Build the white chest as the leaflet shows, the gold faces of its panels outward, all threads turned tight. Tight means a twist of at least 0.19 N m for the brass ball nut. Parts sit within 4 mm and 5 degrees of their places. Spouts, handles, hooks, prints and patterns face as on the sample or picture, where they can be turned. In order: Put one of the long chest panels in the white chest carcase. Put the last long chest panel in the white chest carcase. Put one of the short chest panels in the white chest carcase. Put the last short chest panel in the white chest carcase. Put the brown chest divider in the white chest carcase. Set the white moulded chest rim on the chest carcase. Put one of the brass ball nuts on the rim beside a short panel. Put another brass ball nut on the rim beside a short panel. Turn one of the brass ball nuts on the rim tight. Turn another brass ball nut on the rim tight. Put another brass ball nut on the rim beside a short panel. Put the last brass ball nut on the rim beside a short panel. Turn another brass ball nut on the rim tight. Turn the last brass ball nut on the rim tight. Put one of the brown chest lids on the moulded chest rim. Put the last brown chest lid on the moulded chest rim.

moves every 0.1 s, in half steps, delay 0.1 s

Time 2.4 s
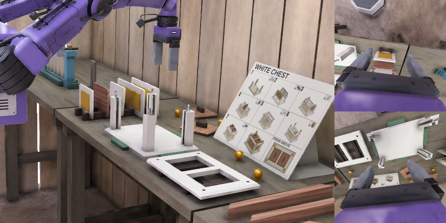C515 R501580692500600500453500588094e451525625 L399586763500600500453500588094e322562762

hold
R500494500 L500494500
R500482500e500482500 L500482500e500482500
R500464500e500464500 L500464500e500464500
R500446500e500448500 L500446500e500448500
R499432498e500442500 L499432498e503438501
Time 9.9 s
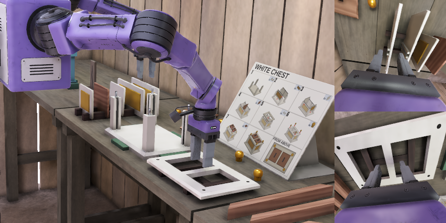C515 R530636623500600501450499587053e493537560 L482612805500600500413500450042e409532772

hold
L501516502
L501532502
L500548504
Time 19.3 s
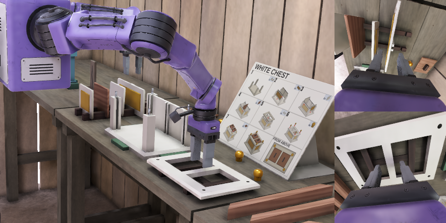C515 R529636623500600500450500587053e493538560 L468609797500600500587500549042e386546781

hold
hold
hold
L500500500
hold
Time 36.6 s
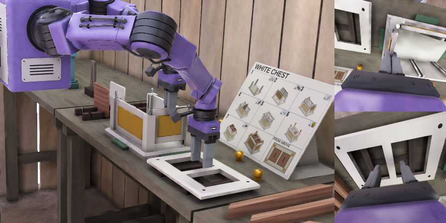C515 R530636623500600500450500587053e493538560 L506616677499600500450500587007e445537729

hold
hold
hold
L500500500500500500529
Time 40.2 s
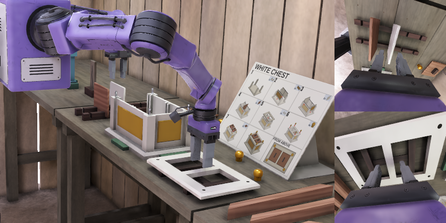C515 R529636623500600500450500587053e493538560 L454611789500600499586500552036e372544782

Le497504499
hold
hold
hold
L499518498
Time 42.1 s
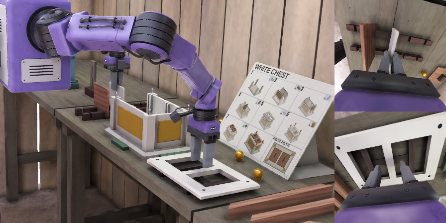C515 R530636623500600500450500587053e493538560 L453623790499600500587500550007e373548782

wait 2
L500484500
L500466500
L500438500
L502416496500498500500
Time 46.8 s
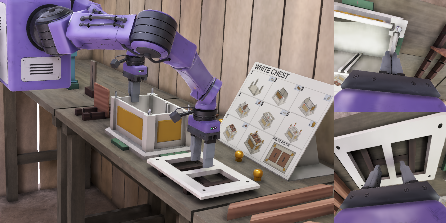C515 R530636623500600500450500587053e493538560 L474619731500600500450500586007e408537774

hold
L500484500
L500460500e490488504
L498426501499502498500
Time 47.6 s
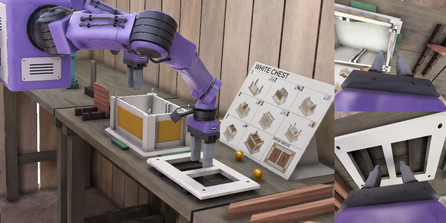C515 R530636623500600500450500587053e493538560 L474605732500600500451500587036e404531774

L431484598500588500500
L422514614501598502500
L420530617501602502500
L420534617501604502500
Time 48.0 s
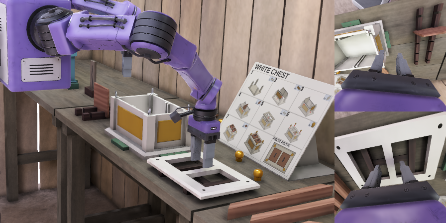C515 R530636623500600501450500587053e493538560 L465599745501600500491500600036e389534780

L420534615501604502500
L418534616501604502500
L418534616500604500500
L423536608500598500500
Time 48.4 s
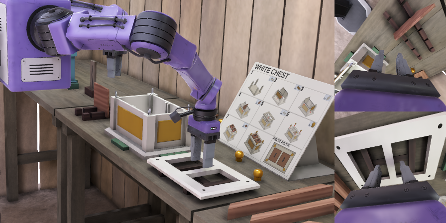C515 R530636622500600501450500587053e493538560 L452605764500600500546500589036e371540781

L434540595502584499500
L452538567503562501500
L472528538503538501500
L489516516
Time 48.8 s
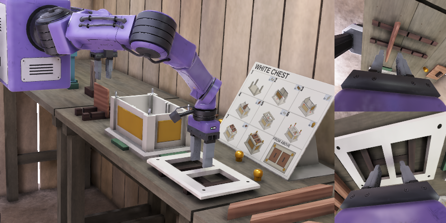C515 R529636623500600500450500587053e493538560 L441611780500600499582500557036e358544780

hold
hold
hold
L500500500
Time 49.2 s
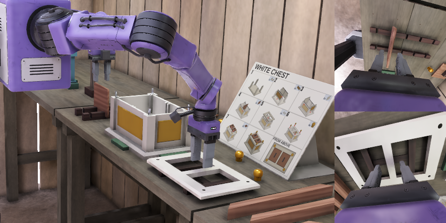C515 R530636623500600500450500587053e493538560 L439613782500600500587500550036e357544779

hold
L500502500
L500516500
L501534502
L501548502
L501552502
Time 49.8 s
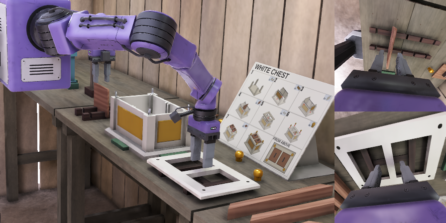C515 R530636623500600500450500587053e493538560 L439615782500600500587500550036e357544779

L501542502
L500530500
hold
hold
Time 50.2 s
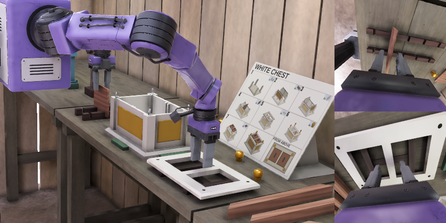C515 R530636623500600500450500587053e493538560 L440622782500600500587500550036e359545780

hold
L500500500498500501464
hold
hold
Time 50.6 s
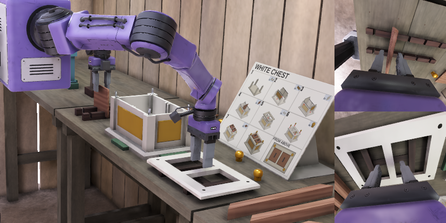C515 R530636623500600500450500587053e493538560 L440623782500600500587500550034e359545780

hold
hold
hold
L500484500
L500466500
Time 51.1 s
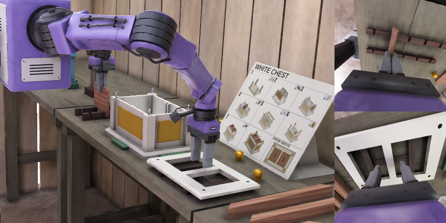C515 R530636623500600500450500587053e493538560 L440623782500600500587501550007e359545780

L500440500
L499416498
L501392497500498500500
L503376493500496500500
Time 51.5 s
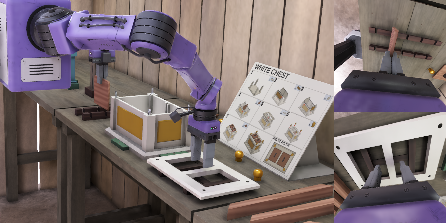C515 R530636623500600500450500587053e493538560 L440613782500600500587500550007e357544779

L512370481500490500500e504484502
L523370465500480500500e522482505
L537384442500466500500
L552402421500456500500
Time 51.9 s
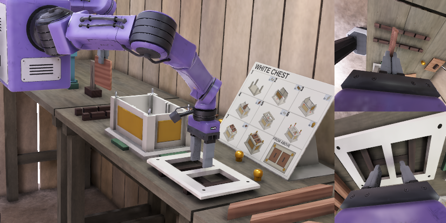C515 R529636623500600500450500587053e493538560 L442593779500600500583500556007e357542779

L562428403498446501500
L570448392498438501500
L573464385498434501500
L576472383500432500500e604452493
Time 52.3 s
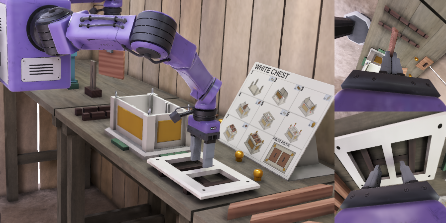C515 R530636623500600500450500587053e493538560 L452581764500600500563500578007e368536781

L575476381500432500500e605450485
L577478380500430500500e609450475
L577478380499430498500e612448464
L577480380499430498500
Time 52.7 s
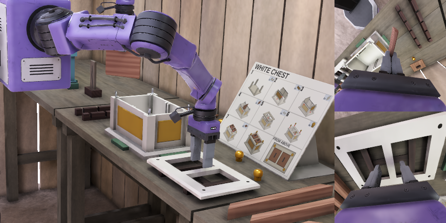C515 R530636623500600500450500587053e493538560 L464577745499600500529500596007e385527779

L577478380499432498500
L576480383499432498500e603442434
L575482381499432498500e601448424
L576490383499432498500e597454417
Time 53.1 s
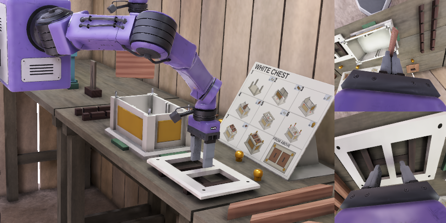C515 R530636623500600500450500587053e493538560 L476574726499600500491500600007e403518771

L572516388499434498500e592472417
L566544401499442498500e583492428
L548572429499458498500e567514449
L529582456499474498500e548526471
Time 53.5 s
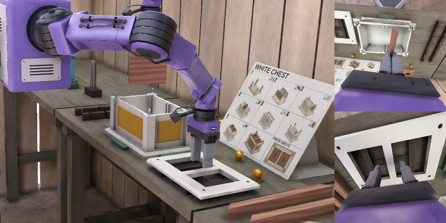C515 R530636622500600500451500587053e493538560 L488576708499600500458499591007e418512758

L514568480499486498500e526526489
L506542494
L502520499
hold
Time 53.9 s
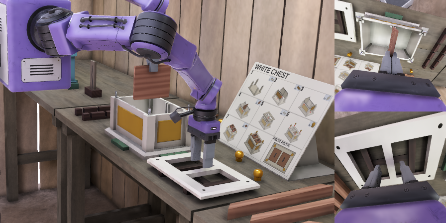C515 R530636623500600500450500587053e493538560 L490587705500600500450500587007e425516754

hold
hold
hold
hold
R498514501 L498512501
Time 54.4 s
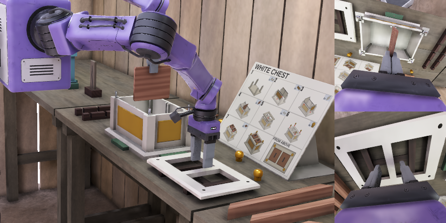C515 R530636623500600500450500587053e493538560 L491587704500600500450500587007e425516754

R500530500498500501500 L499524498500502500500
R500542500 L499534498
R502544503 L500540500
R501536502 L501554502e510528505
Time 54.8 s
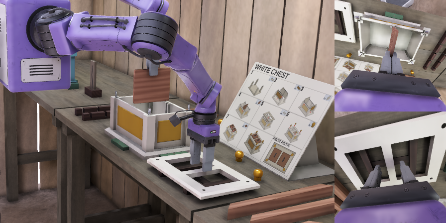C515 R530639623500600500450500587053e494539562 L490590704500600500450500587007e425517754

R501524502500500500462 L498572501e515538505
R500514500 L497590499e518548506
R500506500 L499600498e519548500
L500602500e520550497
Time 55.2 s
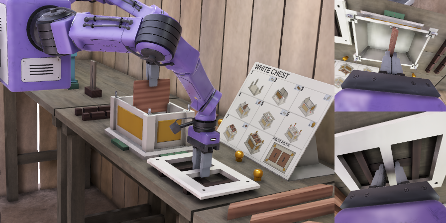C515 R530644623499600500451500587023e496540564 L490601704500600500451500587007e428523755

L500596500e518548496
L500574500e512542500
L500550500
L500526500
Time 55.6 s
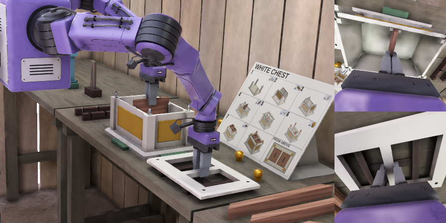C515 R530644623499600500451500587023e496540564 L490616704500600500451500587007e431530754

hold
hold
hold
L501500502500500500540
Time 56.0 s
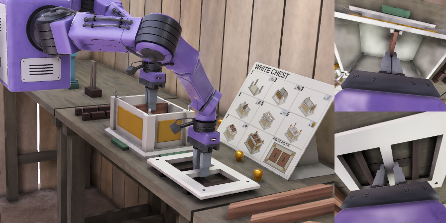C515 R530644623499600500450500587023e496540564 L490619704500600500451500587007e431532754

L501500502500500500540
L501500502500500500531
hold
R500498500 L500496500
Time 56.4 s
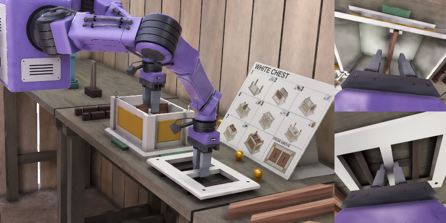C515 R530644623499600500450500587023e496540564 L490619704500600500451500587052e431532754

R500474500 L502476499
R500444500e484488474 L500448500
R500402500 L495414503e479452508
R497370502 L485388509500502500500e467442515
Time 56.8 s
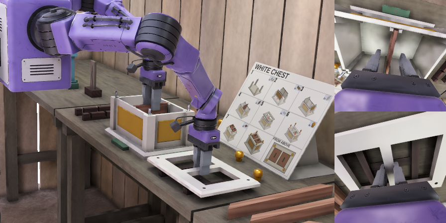C515 R530641623499600500451500587023e495539563 L491617704500600500451500587052e431531754

R492354510 L468382524500506500500e450442529
R488350522 L452386544500510500500e433446544
R477364547 L431410563500516500500e413456558
R466380575 L414436578500518500500e399476569
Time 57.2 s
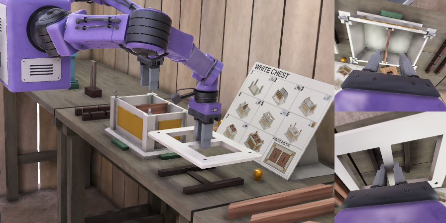C515 R529620624500600500451500587023e490535556 L487599707501600500453500588052e424521758

R452410602 L402464588501522502500e388494574
R442438620 L398482593501522502500e381512573
R435466631500498500500 L394494595499522503500
R433482635 L394500595499522503500
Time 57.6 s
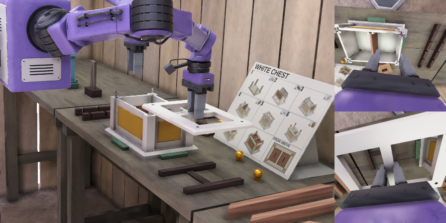C515 R523604637500600499451500587023e493527563 L473590720501600500463500593052e406519769

R433490635 L394502595501524502500
R431492636 L393502594501524502500e355546540
R432494638 L393502594501524502500e353560529
R430494639 L394504591501522502500
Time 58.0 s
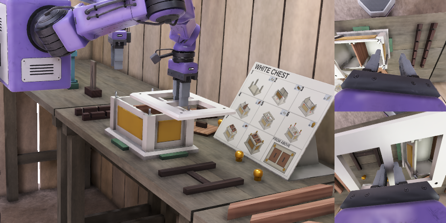C515 R512602659500600499450501587023e498519582 L456590735501600500475500597052e384524778

R433494640e504484636 L408510583501520502500
R433494640e496492634 L422518569501516502500
R432494638e488500634 L449520543
R434496634e481506629 L471516522501506502500
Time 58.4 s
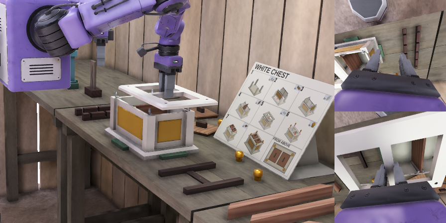C515 R501601681500600499450501587023e500516604 L441591749501600500486501599052e363534780

R445514616 L490510506
R458534589 L497506502
R475536555
R489528528
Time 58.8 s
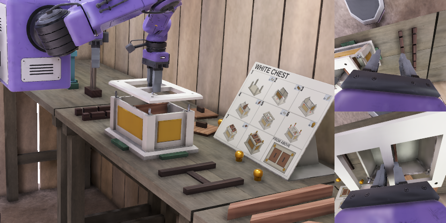C515 R492603701500600499450501587023e496517623 L437593752501600500489500599052e358537779

hold
hold
hold
hold
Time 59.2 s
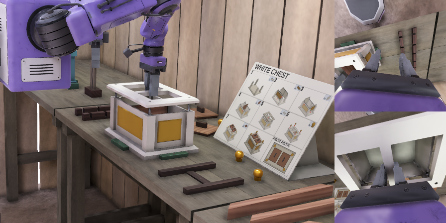C515 R490606704500600500450500587023e496519627 L437593752500600500489500599052e358537779

R502506499
R502512499500502500500
R502518499
R502518499
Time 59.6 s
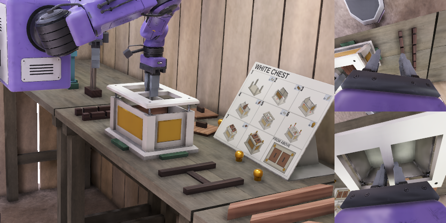C515 R490607704499600500450500587023e496520627 L437593752500600500489500599052e358537779

R502520499
R500522500
R499524498e505518504
R499524498
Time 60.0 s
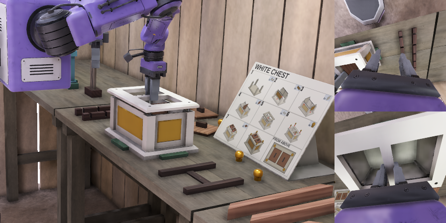C515 R491611704500600500451500587023e496521628 L437593752500600500489500599052e358537779

R499518498
hold
hold
hold
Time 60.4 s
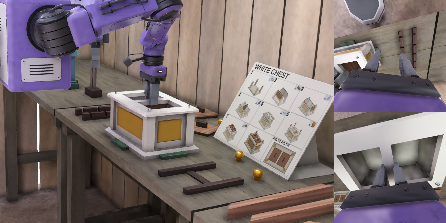C515 R491614704499600500451500587023e497523628 L437593752500600500489500599052e358538779

R500502500500500500523
hold
hold
hold
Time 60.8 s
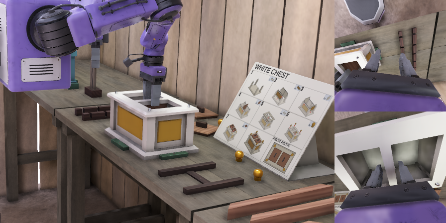C515 R491614704499600500451500587046e497524628 L437593752500600500489500599052e358538779

R500486500
R500464500
R500444500
R500436500e494470487
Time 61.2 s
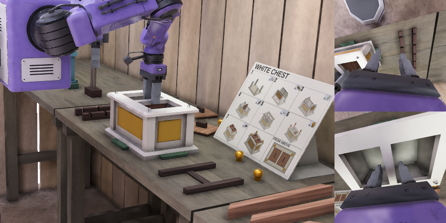C515 R491611704499600500451500587046e496523628 L437593752500600500489500599052e358538779

R500446500e497478488
R500464500
hold
hold
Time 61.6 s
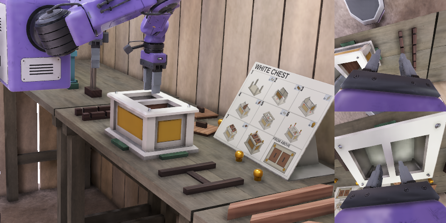C515 R491603704499600500451500587046e496518626 L437593752500600500489500599052e358537779

hold
hold
B500500503
B500500512
B500500526
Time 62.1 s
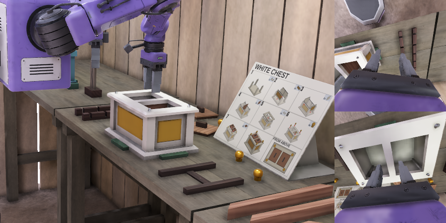C515 R490603704499600500451500587046e496518626 L437593752500600500488500599052e358537779

R498500501 L498500501 B500500541
L497500502 B500500553
R495500503 B500500563
L496500500 B500500570
